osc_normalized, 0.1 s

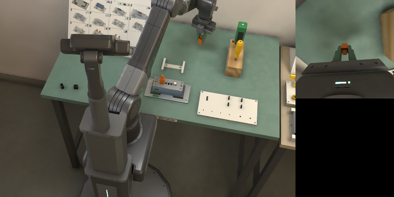R 667 -261 73, 0 0 -100, -38 -93 0, 19. Base. Camera -758 -253 1432, 59 11 -80, 20 -98 2

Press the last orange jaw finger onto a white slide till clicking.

[-0.145, 0.033, 0.056, -0.002, -0.004, -0.144, 1.00, 0.000, 0.000, 0.000]
